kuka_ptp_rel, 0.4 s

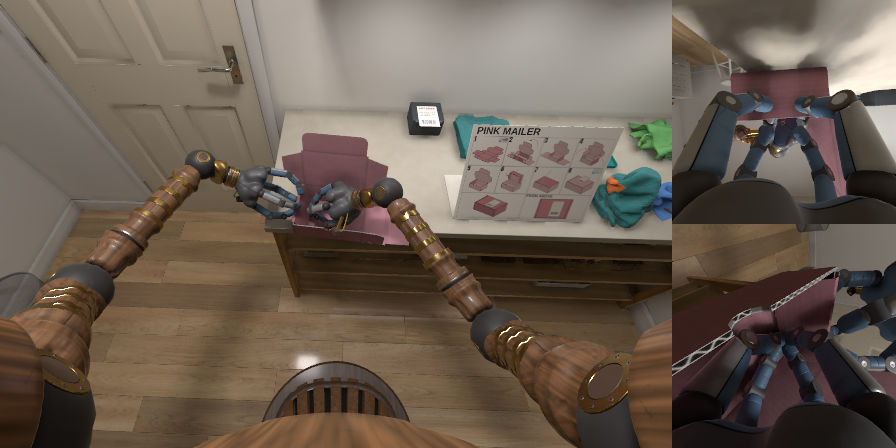R joints 43 22 -73 91 58 -60 -4, 674 73 849, 24 74 -63, 81 20 55, 0, tips 0 -9 177, 11 0 178, -1 7 178, -12 -1 179. L joints 55 46 -84 75 107 -74 -138, 672 131 899, -8 -86 -50, 79 25 -56, 50, tips 0 35 179, 35 0 178, 0 -35 179, -35 0 178. Torso joints 448. Base. Head 0 58. Camera 106 1 1678, 53 0 -85, 0 -100 0

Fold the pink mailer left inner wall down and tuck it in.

R: PTP_REL {A1 -1.86, A2 0.13, A3 0.32, A4 -0.75, A5 -0.52, A6 1.19, A7 0.85}
R: SET_thumb({thumb_x 0.0, thumb_y 2.5, thumb_z -1.2})
R: SET_index({index_x -3.5, index_y -0.2, index_z -2.2})
R: SET_middle({middle_x -0.6, middle_y -3.0, middle_z -2.8})
R: SET_ring({ring_x 3.3, ring_y 0.4, ring_z -2.1})
L: PTP_REL {A1 -0.18, A2 -0.05, A3 0.05, A4 -0.07, A5 -0.05, A6 0.10, A7 0.03}
L: GRIP(49.8)
